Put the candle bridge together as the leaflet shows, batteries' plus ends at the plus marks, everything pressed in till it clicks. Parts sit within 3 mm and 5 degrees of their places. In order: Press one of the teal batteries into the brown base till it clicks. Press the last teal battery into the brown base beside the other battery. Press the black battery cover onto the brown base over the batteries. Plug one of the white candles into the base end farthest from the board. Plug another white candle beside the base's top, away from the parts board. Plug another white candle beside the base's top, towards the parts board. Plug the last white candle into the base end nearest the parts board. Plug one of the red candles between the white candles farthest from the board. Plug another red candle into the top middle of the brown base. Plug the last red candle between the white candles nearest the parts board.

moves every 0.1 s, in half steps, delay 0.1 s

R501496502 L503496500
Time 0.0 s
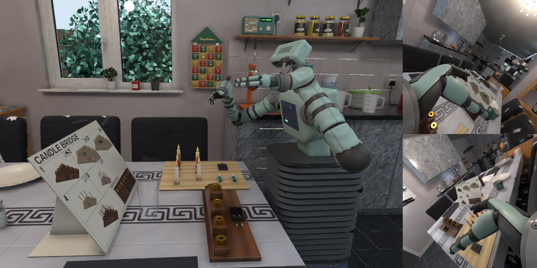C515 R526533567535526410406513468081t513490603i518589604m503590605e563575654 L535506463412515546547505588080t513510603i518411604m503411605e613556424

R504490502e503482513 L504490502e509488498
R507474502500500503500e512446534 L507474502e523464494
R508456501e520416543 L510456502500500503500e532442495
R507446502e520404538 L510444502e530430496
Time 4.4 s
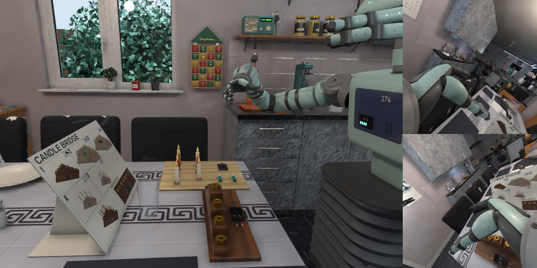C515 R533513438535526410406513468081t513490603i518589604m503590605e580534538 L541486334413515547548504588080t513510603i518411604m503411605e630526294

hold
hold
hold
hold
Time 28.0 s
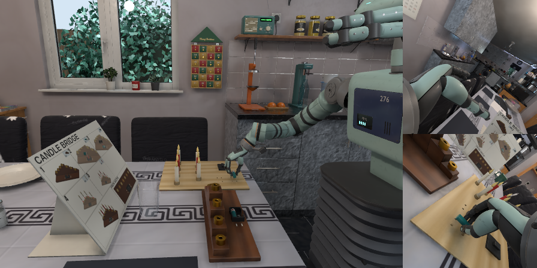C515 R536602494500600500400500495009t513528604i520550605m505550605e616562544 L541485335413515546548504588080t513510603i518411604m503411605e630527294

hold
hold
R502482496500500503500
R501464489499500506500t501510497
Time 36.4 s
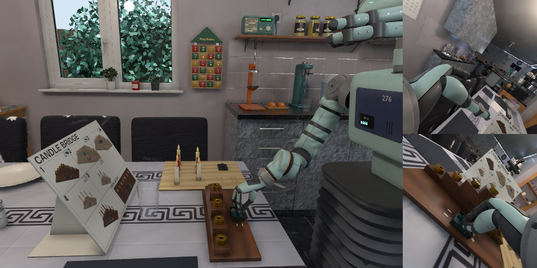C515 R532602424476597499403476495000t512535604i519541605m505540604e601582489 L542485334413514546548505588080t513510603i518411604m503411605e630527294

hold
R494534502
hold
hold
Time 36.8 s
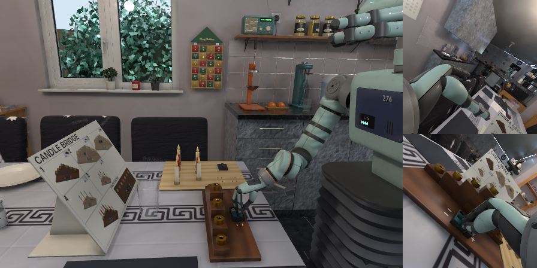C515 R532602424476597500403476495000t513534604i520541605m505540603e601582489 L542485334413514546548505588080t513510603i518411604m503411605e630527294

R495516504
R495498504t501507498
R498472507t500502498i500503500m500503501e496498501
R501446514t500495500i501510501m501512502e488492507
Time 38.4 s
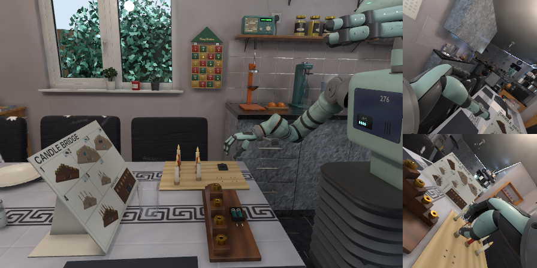C515 R530575480455589497411455496022t513522604i520557605m506556605e614568537 L541485334413515547548504588080t513510603i518411604m503411605e630527294

R491504610503500475500
R490510608503502472500
R492522607503502469500
R492532602503500469500
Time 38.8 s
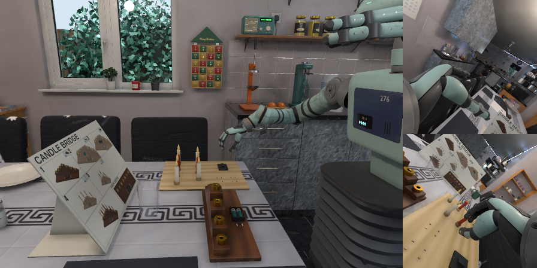C515 R528577504473596499404473495022t513522604i520557605m506556605e619549553 L541485335413515547548505588080t513510603i518411604m503411605e630527294

R493546593501500473500
R494558582501500479500
R497558557500502487500
R500550531501502494500
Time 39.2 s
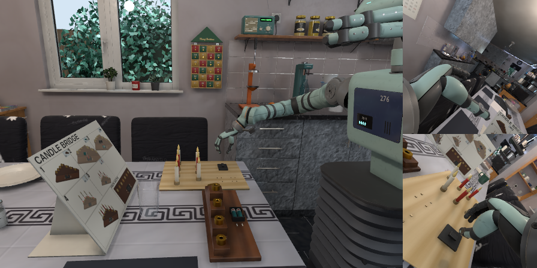C515 R527589523492600499400491495022t513522604i520557605m506556605e620538558 L541485335413515546548505588080t513510603i518411604m503411605e630527294

R503534513
R503516503
R502506499
R502502499
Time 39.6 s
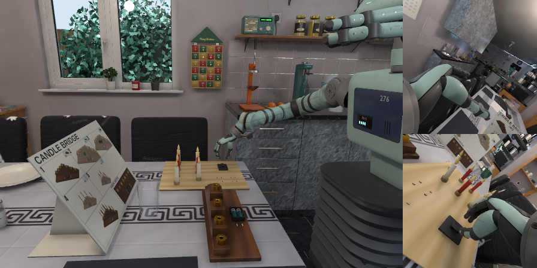C515 R527595526493600499400493496022t513522604i520557605m506556605e620541557 L541485335413515546548505588080t513510603i518411604m503411605e630527294

R502500499
hold
R502498499
hold
hold
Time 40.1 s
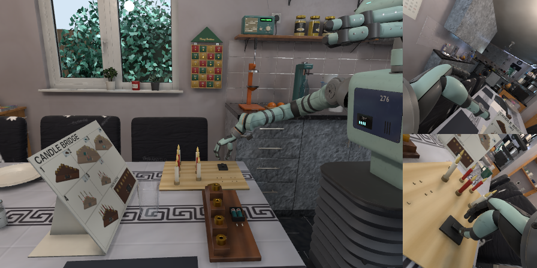C515 R527596526493600499400493496022t513522604i520557605m506556605e620542557 L541485335413515546548505588080t513510603i518411604m503411605e630527294

hold
hold
hold
R502498499
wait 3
R503508500
R503518500
R502524499
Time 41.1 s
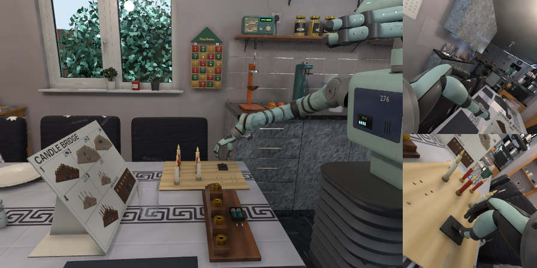C515 R527597526493600499400493496022t513522604i520557605m506556605e620543556 L541485335413515546548505588080t513510603i518411604m503411605e630527294

R502526499
R502522499
R502516499
R503508500
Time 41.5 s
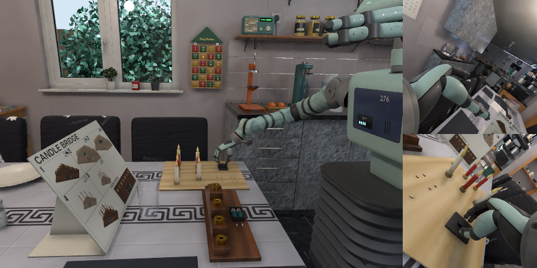C515 R527603525493600499400493496022t513522604i520557605m506556605e620546555 L541485335413515546548504588080t513510603i518411604m503411605e630527294

hold
Rt500502500i500497500m500498500
Rt500504500i500495500m500495500
Ri500495500
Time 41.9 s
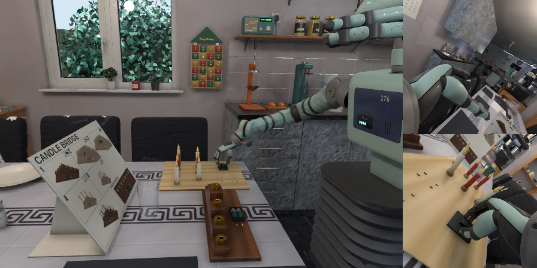C515 R527604525493600499400493496021t513523604i520556605m506556605e620547554 L541485335413515546548504588080t513510603i518411604m503411605e630527294

Rt500504500i500494500m500495500
Rt500504500i500494500m500495500
Rt500504500i499500500m499500500
Rt500504500m500502500
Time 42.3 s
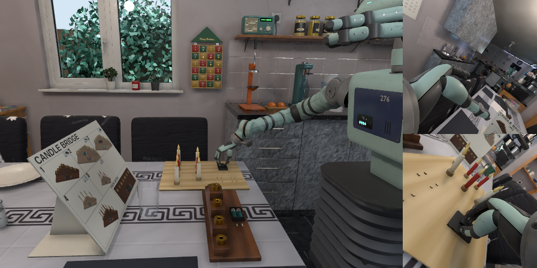C515 R527604525493600499400493496011t513527604i520550606m506551605e620547554 L541485335413515546548504588080t513510603i518411604m503411605e630527294

Rt500504499i499496499m500497499
Rt501510496i499491497m500493497
Rt502517493i498487496m499489496
Rt502518493
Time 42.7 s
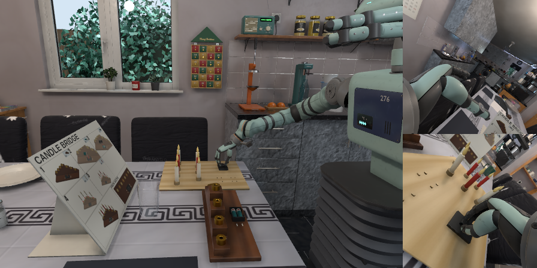C515 R527604525493600499400493496008t513529604i520549605m506549605e620547554 L541485335413515546548504588080t513510603i518411604m503411605e630527294

R501492502t502518493
R501486502
R500478500
R502476499
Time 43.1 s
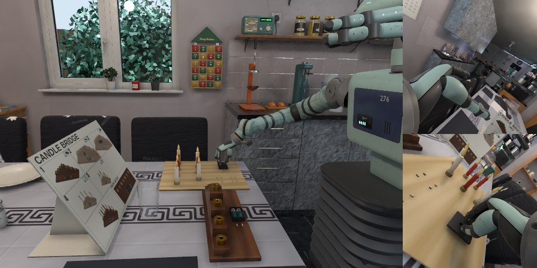C515 R527603526493600499400493496007t513529604i519548606m505548605e620546555 L541485335413515546548505588080t513510603i518411604m503411605e630527294

R502482499
R503490500
R501494502
hold
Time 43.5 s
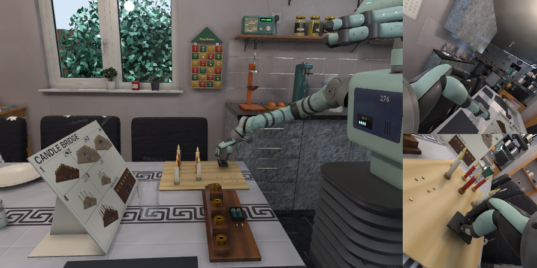C515 R527600526493600499400493496007t513529604i519548606m505549605e620544556 L541485335413515546548505588080t513510603i518411604m503411605e630527294

hold
hold
R502482496
R504464489501498502500
R506446472501498507500
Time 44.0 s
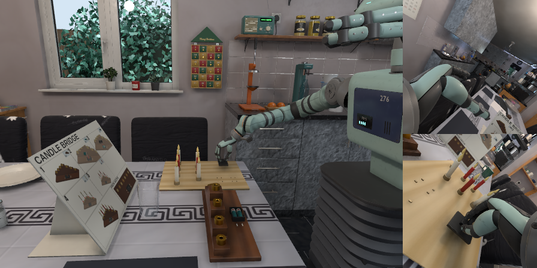C515 R527597525493600500400493495007t513529604i519548606m505549605e620544556 L541485335413515546548505588080t513510603i518411604m503411605e630527294

R508436455499500511500
R511436437498500517500
R514442419499500524500
R517452409498500530500
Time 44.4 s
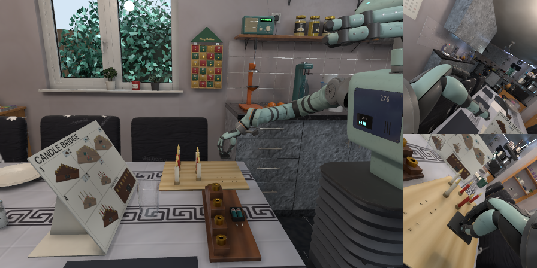C515 R528585514482598499402482495007t513529604i519548606m505549605e621542557 L541485335413515546547505588080t513510603i518411604m503411605e630527294

R517464407497500531500
R517474404497500528500
R516478399497500525500
R515484398498500520500
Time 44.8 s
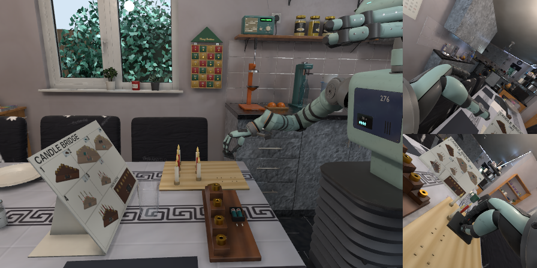C515 R531577493462592498408461496007t513529604i519548606m505549605e621557549 L541485335413515546547504588080t513510603i518411604m503411605e630527294

R513488399499498514500
R513492399499498506500e463558419
R511494399499500496500e453550410
R508500398500500487500e448546395
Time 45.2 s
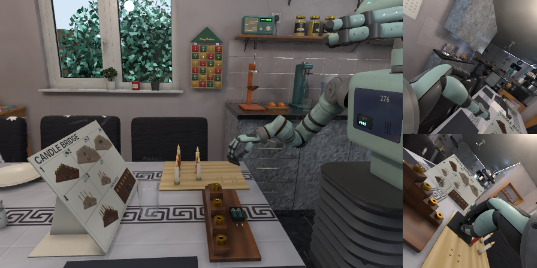C515 R533575470455589498411454496007t513529604i519548606m505549605e616573532 L541485334413515546547504588080t513510603i518411604m503411605e630527294

R505504398499498480500e451538385
R502510401500498474500e454528380
R500514402502498470500e459516379
R494524404502498470500e455498397
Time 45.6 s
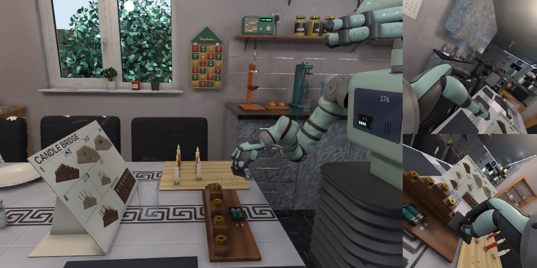C515 R534578448470595498405470495007t513529604i519548606m505549605e605581507 L541485334413515546547504588080t513510603i518411604m503411605e630527294

R488534409501500473500e443480433
R484546420501500479500e432466470
R482556437499500483500t501518493i499489496e435462493
R483552460e459472500
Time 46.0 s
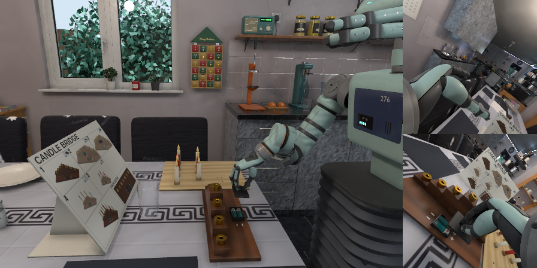C515 R532587428488599500401488495007t513529604i519548606m505549605e593578490 L541485334413515546547504588080t513510603i518411604m503411605e630527294

R488542482499500496500e481486502
R495528494
R498514501
R501506504
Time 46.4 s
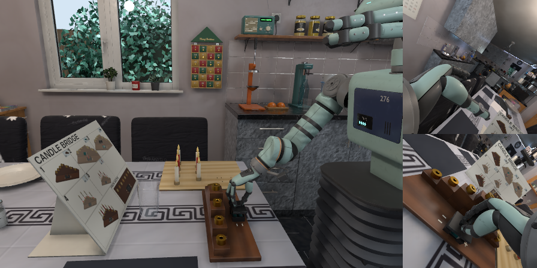C515 R529596423491600500401491495007t512529604i521548606m505549605e588574490 L541485334413515546548504588080t513510603i518411604m503411605e630527294

R503504503
hold
R501498502
R501498502
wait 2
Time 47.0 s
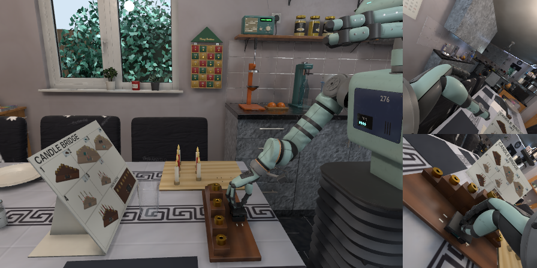C515 R529597423491600499401491495007t512529604i521548606m505549605e588575490 L541485334413515546548504588080t513510603i518411604m503411605e630527294

hold
hold
R501498504
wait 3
R501496502500508500500t503518493
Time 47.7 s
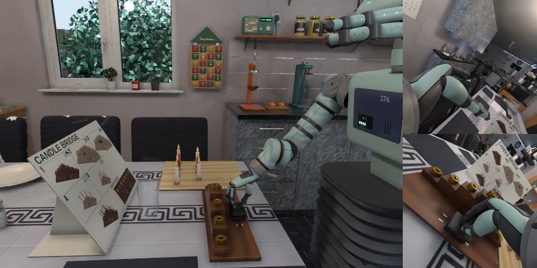C515 R529597424491600499401491495007t512529604i521548606m505549605e588575491 L541485334413515546548504588080t513510603i518411604m503411605e630527294

R501498502500514500500
R501504502501510502500
R501508502
R503508503
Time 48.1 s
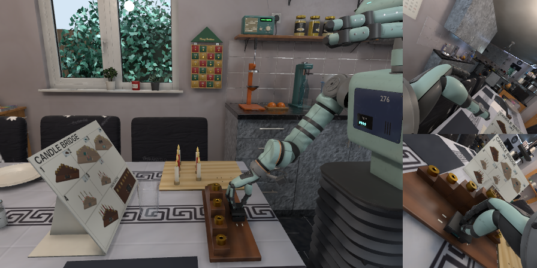C515 R529598424491600500400491501007t513529604i521548606m505549605e589575488 L541485334413515546548504588080t513510603i518411604m503411605e630527294

R503506503
R501502502
R501500502
Rt503518493i497489495
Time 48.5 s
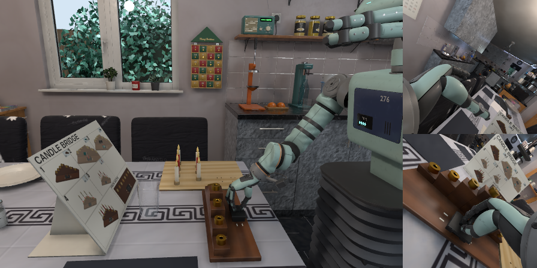C515 R529600424491600501400491501007t513529604i521548606m505549605e589576489 L541485334413515546548504588080t513510603i518411604m503411605e630527294

hold
hold
R501504502
R501510502
R501516502
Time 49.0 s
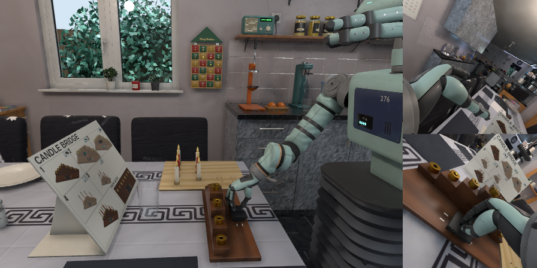C515 R529600424491600500400491501007t512529604i520548605m505549605e589576489 L541485334413515546548504588080t513510603i518411604m503411605e630527294

R500524503
R500528503
R498532504
hold
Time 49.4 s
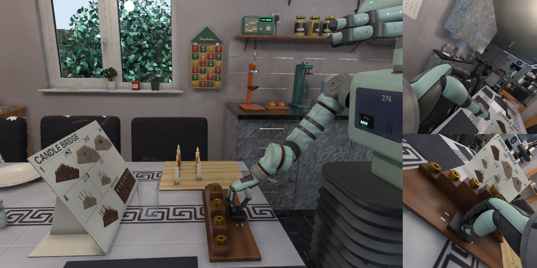C515 R529600424491600500400491501007t512530603i520549606m505550605e589575489 L542485334413515546548505588080t513510603i518411604m503411605e630527294

R497532503
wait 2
R498526504t502512496i499491497m500492497
R498520504t501504499i500497499m500497499
R498514504500500500500t500499500i500501500m500501500e498498507
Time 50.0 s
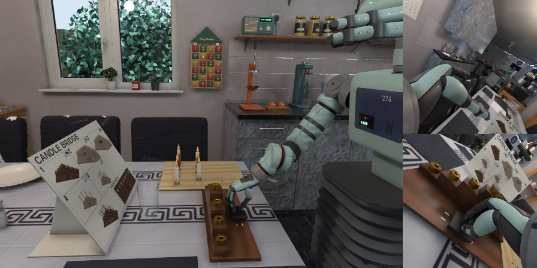C515 R529600424491600500400491501007t512530603i520549606m505550605e589576489 L542485334413515546548505588080t513510603i518411604m503411605e630527294

R500506503t500499500e497496505
R500500503t500498500i499502500m500502500
R500492503t500499500i500501500m500501500
R504476502t500496500i500504500m500504500
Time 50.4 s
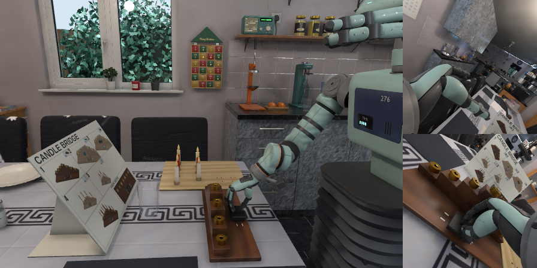C515 R529600424491600500400491501011t512528603i520551606m505552605e589575489 L541486334413515546548504588080t513510603i518411604m503411605e630527294

R508458504500500503500t500491501i500509500m500508500
R509438511501500507500t500490501e493496501
R506422521502500512500t500494501e486490509
R499416540499500518500e488490523
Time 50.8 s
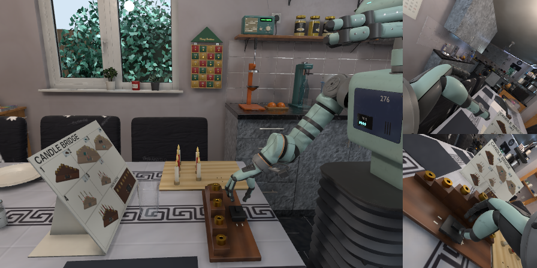C515 R530590425488599500401488501027t512519604i520559606m505559605e589575489 L541485334413515547548504588080t513510603i518411604m503411605e630527294

R491418556500500526500e491490543
R483428571501500530500e490484564
R476438581500500531500e491476584
R469448589501500530500e496468596
